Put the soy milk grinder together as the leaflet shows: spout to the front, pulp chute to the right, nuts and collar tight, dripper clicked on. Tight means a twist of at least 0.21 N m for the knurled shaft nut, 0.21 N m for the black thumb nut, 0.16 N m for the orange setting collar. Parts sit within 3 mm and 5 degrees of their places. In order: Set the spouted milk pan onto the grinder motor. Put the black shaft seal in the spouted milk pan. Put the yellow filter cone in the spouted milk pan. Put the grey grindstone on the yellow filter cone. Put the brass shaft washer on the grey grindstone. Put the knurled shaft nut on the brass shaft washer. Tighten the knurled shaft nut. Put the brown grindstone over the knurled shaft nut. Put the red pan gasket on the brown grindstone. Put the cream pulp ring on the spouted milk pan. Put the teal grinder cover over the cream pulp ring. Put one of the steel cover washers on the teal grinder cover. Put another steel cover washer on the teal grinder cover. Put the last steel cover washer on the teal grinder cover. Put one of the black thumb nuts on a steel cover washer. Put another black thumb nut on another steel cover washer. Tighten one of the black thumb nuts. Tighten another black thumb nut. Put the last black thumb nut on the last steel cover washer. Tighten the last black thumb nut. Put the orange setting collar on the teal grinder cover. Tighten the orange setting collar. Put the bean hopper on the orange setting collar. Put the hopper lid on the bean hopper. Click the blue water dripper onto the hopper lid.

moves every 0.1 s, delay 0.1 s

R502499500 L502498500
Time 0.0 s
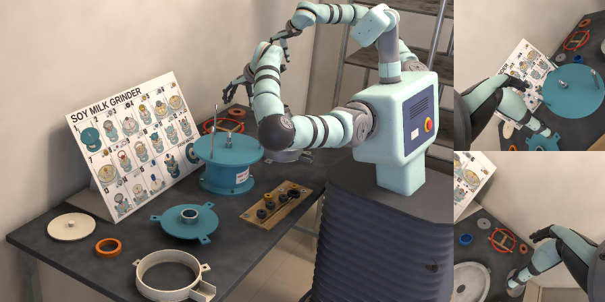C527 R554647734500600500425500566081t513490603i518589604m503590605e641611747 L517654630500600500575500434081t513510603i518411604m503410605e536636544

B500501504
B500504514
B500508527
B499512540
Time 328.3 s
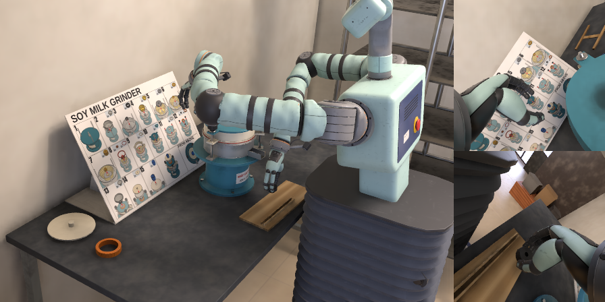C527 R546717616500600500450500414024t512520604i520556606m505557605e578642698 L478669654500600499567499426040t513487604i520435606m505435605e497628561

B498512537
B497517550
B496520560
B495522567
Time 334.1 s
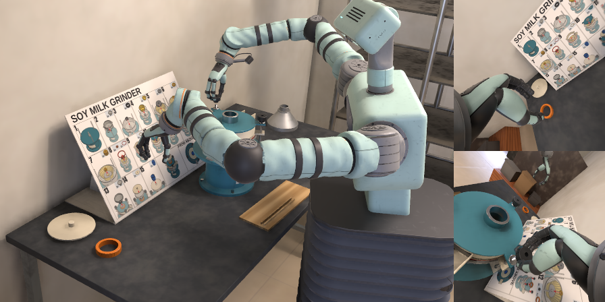C527 R499669683500600500439500421024t512520604i520556605m505557605e582610699 L459669568500600499592500461040t513487604i520435606m505435605e515628493

R501504499
R501505499
R501505499
R501505498
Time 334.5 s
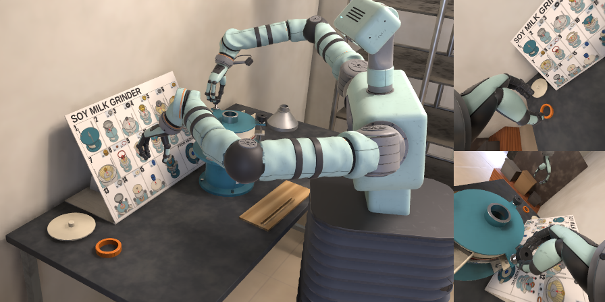C527 R499671683500600500439500421024t512520604i520556605m505557605e582611699 L459669568500600499592500461040t513487604i520435606m505435605e515628493

R501505498
R501502499
hold
R501498499500500501500
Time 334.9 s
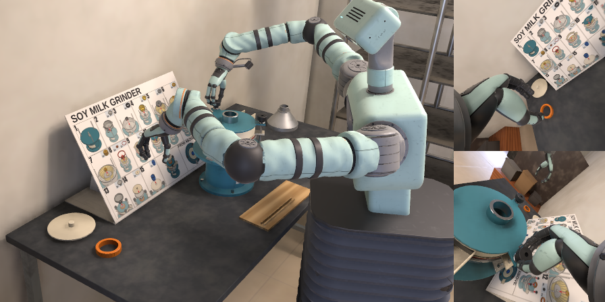C527 R499674683500600500439500421024t512520604i520556605m505557605e582612699 L459669568500600499592500461040t513487604i520435606m505435605e515628493

hold
hold
R500498499500523499500
R500498500501546499500e520486501
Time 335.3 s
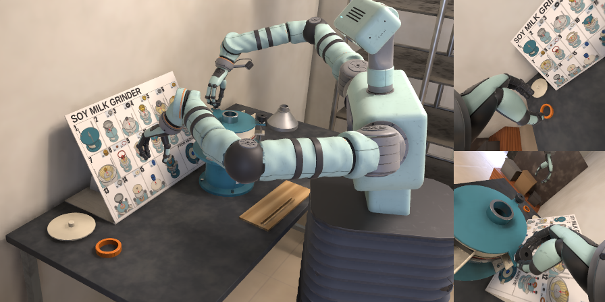C527 R499674683500600500435500424024t512520604i520556605m505556605e584611700 L459669568500600499592499461040t513487604i520435606m505435605e515628493

R501498500501550501500
R501498500500546501500
R501498500500544501500
R501498499500543501500
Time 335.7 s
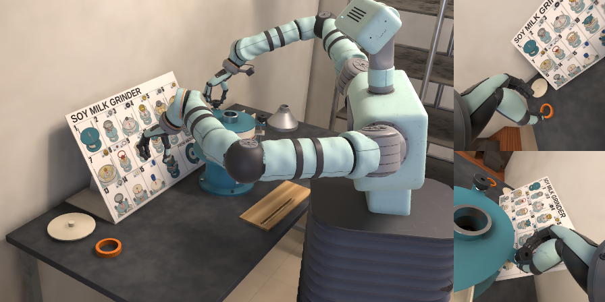C527 R499674683501600500401501487024t511520604i520556605m505557605e590606700 L459669568500600499592500461040t513487604i520435606m505435605e515628493

R500498500500545501500
R500498500501549501500t503516496e474491491
R500497500501553500500
R500497500501555500500
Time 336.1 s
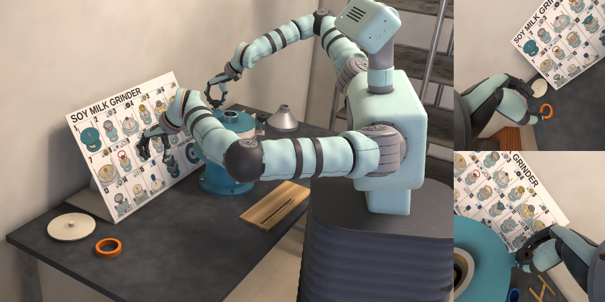C527 R499674683500600499416501555024t511520604i520556605m505557605e581602696 L459669568500600499592500461040t513487604i520435606m505435605e515628493

R501498500501555500500e453484474
R501497500501555499500
R501497500501552499500t502512498i499494499m500495499
R501497499501536499500t501504500i500498500m500499500
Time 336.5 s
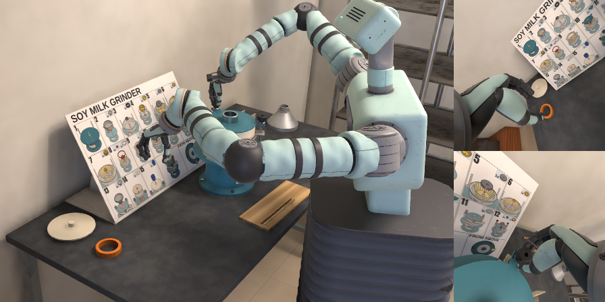C527 R499674683500600499484501599024t512519604i520556605m505556605e564596684 L459669568500600499592500461040t513487604i520435606m505435605e515628493

R501497499501519499500t501500500i500501500m500501500
R502498500501509499500t501499500i500501500
R502498500501501500500t501499500i500502500m500502500
R501498499500479500500t501499500i500503500m500503500
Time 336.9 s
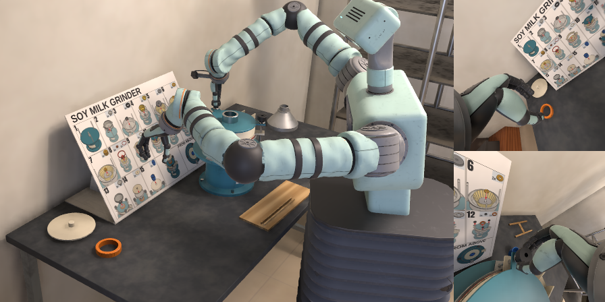C527 R499674683500600500511500599028t511517605i520557605m505558605e560595681 L459669568500600499592500461040t513487604i520435606m505435605e515628493

R501499499500457499500t501498500i500503500
R502499500500448499500
R502499500499445500500t500499500i500502500m500501500
R501499499499444500500i500502500m500502500e542514523
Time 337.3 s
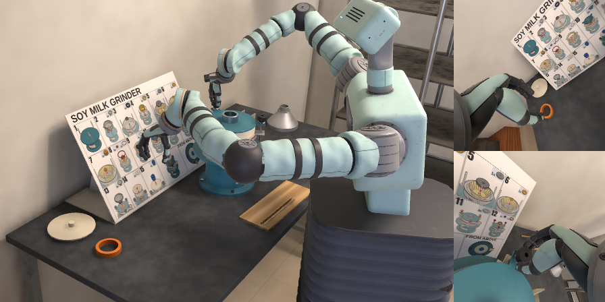C527 R498674683501600500451500587032t512515605i520560605m505561605e575601693 L459669568500600499592500461040t513487604i520435606m505435605e515628493

R501498499500445500500t501501500i500502500
R501498499500448500500
R501499499499450500500
R501499499499452501500
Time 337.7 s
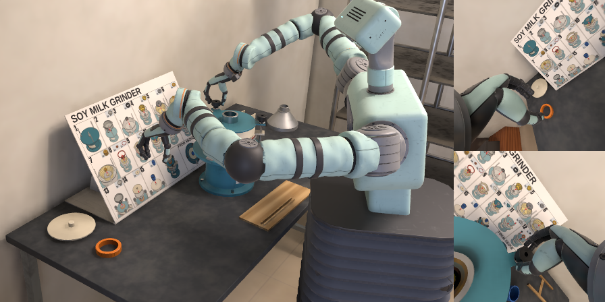C527 R499674683502600501403502524034t513516605i520562605m505562605e589605699 L459669568500600499592500461040t513487604i520435606m505435605e515628493

R501498500499455501500
R501498500499455500500t500505500i500496500m500496500e493514503
R501498499499450500500t500506500i500495500m500495500
R500498498498451501500t500506500i500495500m500495500
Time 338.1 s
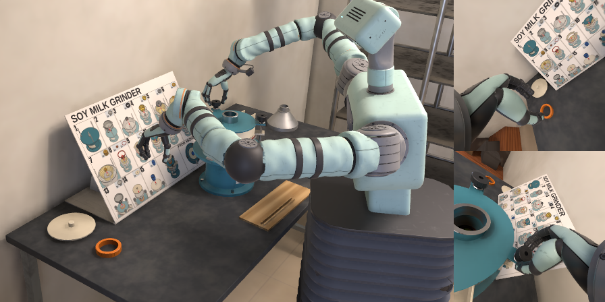C527 R499674683502600502410502456030t513518605i520561605m505561605e587610700 L459669568500600499592500461040t513487604i520435606m505435605e515628493

R500497497498465502500t500503500i500501500m500495500
R501497497499488501500t500505499i500498500m500499500
R501498499500520500500t501512497i499495499m500497499
R501498499501543499500t501515496i499493498m500496498
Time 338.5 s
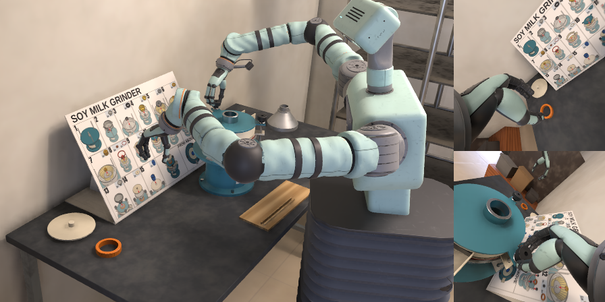C527 R498674683500600500430500428026t513520605i520559606m505557605e585612700 L459669569500600499592499461040t513487604i520435606m505435605e515628493

R501498498500548500500
R501498498500546501500t502514496i499493498m500495498
R500497498500545501500t503515496m500494498e500490497
R500497498500545501500
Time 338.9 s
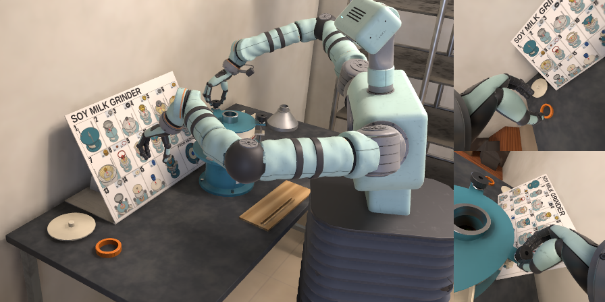C527 R499674683502600500401502490023t511522604i520558605m505558605e590607700 L459669568500600499592500461040t513487604i520435606m505435605e515628493

R500497498501547501500
R499497499501551501500
R499497499501554501500
R499497499501556501500e456488481
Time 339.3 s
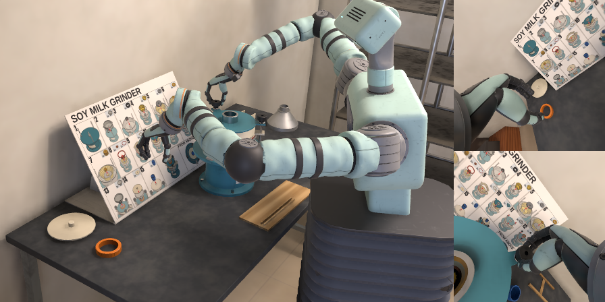C527 R499674683501600499420501560023t512521604i520558605m506557605e581605697 L459669568500600499592500461040t513487604i520435606m505435605e515628493

R499496500501556500500
R500496500502555499500t504516496
R500496500502546499500
R500496500502525500500
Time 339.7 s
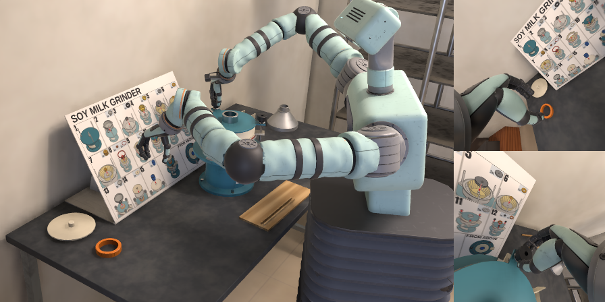C527 R499674683500600499489501599024t511521604i520557605m505557605e564600686 L459669568500600499592500461040t513487604i520435606m505435605e515628493

R500496500501508500500
Rt506517495
hold
R501498499500500500500
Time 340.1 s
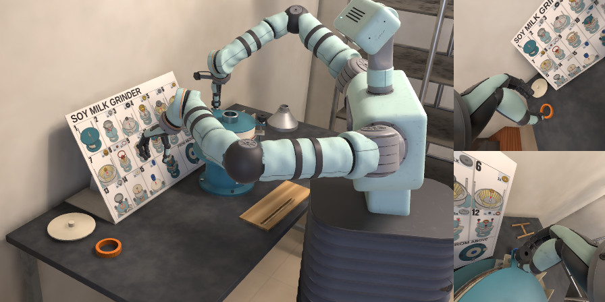C527 R499674683500600500503500600024t512521604i520557605m505557605e562599685 L459669568500600499592500461040t513487604i520435606m505435605e515628493

hold
hold
hold
R500497501501504500500t503511497i499495499m500496498
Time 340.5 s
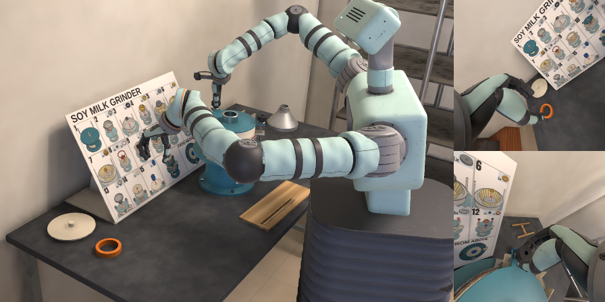C527 R499674683500600499503501600023t513521604i520558605m505557605e562600685 L459669568500600499592500461040t513487604i520435606m505435605e515628493

R499496501501507500500t501503500i500498500m500499500
R499496501500507500500t500499500i500501500m500501500
R500496500500502500500i500502500m500502500
R500498500500480500500t501500500i500503500m500502500
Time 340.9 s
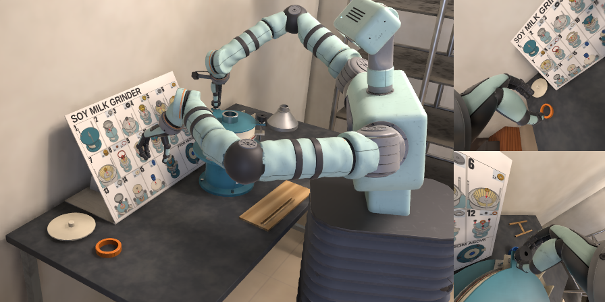C527 R499674683500600500511500599027t511518605i520558605m505558605e561599684 L459669568500600499592500461040t513487604i520435606m505435605e515628493

R500499500500457500500t501499500i500503500m500503500
R501498500500447500500t501498500i500503500m500503500
R502498500500445500500t501498499i500501500
R502499499500445500500
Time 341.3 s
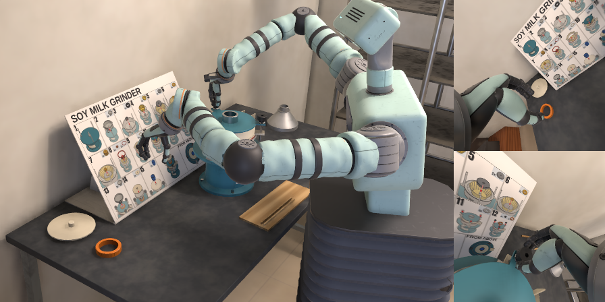C527 R498674683501600500450500587032t513517605i520562605m505561605e576604695 L459669568500600499592500461040t513487604i520435606m505435605e515628493

R501498499500445501500
R501498499499447500500
R501499499499450500500t499500501
R501499499499453501500i500501500
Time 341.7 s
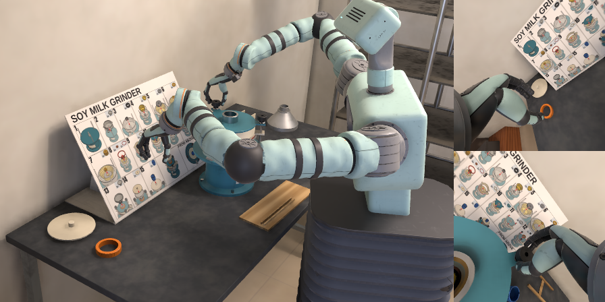C527 R499674683502600501403502523033t513516604i520562605m505562605e589608700 L459669568500600499592500461040t513487604i520435606m505435605e515628493

R501498500499455501500
R500498500499455500500t500504500i500496500m500496500
R500498499499451500500t500506500m500495500
R500497498499452501500t500506500i500495500m500495500
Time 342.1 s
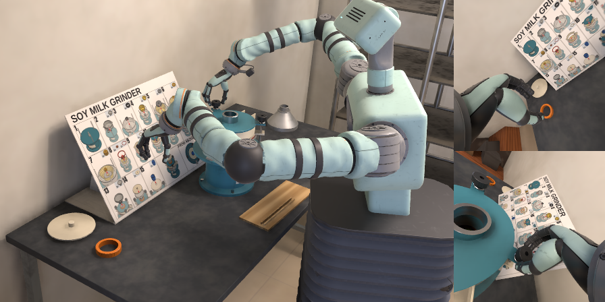C527 R499674683501600501411502455030t513518605i520560605m505560605e587611701 L459669568500600499592500461040t513487604i520435606m505435605e515628493

R500497497498466501500t500501500i500495500m500495500
R500497497498488501500t500505499i500498500m500499500
R501498498500520500500t501512497i500497499m500497498
R502499500501544499500t501517496i499496499m500496498
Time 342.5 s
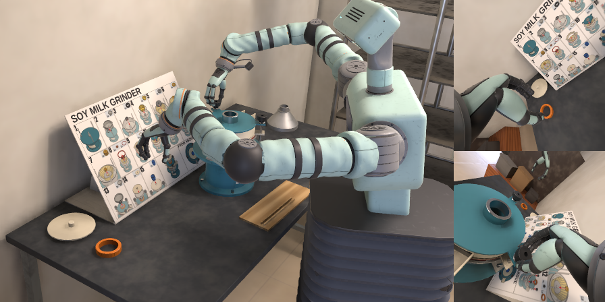C527 R498674683500600500430500428026t513519605i520557606m505557605e586613701 L459669568500600499592499461040t513487604i520435606m505435605e515628493

R502498499500549500500t502517495i499494498m500495497
R501497498500547501500i499493498m500493498
R500497498500546501500i499492498e499491497
R499497498500546501500t504515496
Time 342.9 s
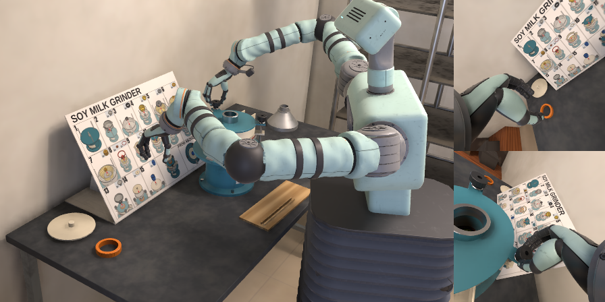C527 R499674683501600500400501492023t511522604i520558605m506557605e591608701 L459669568500600499592500461040t513487604i520435606m505435605e515628493

R499497498500548501500
R500497499501552501500
R500497499501554501500
R499497499501555500500e456489482
